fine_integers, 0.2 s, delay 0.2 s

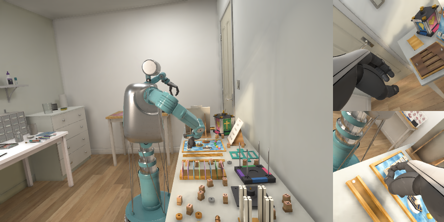R 282 -330 21, 0 1 -100, 8 100 1, 0, tips 33 78 95, 31 113 120, 5 40 64. L 359 399 334, 0 0 -100, -99 17 0, 20, tips 15 -29 124, 21 -64 125, 4 -64 125. Base. Camera -99 -1496 507, 19 97 -17, 98 -20 -8
28227,-33050,2075,1332,31373,235,0,3265,7793,9476,3080,11257,11979,521,4030,6375,35885,39940,33400,-20197,24034,39,1986,1519,-2905,12401,2150,-6386,12522,431,-6395,12516,0,0,0

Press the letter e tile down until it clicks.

27826,-33676,-140,1352,31376,-355,0,3264,7786,9472,2677,10755,12237,523,4052,6435,36013,39941,33349,-20205,24040,57,1997,1513,-2894,12402,2151,-6434,12523,434,-6452,12527,5,17,5
